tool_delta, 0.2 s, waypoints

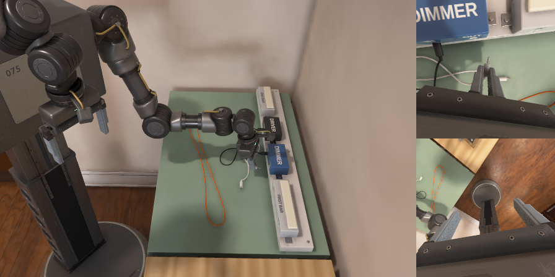R -265 559 570, 0 100 0, -63 0 -78, 110. L 193 1036 944, 24 97 -9, -35 -1 -94, 11. Base. Camera 1107, 1 69 72, 100 -2 0

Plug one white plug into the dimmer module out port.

R500500500 L505494510507500473489 B500500500
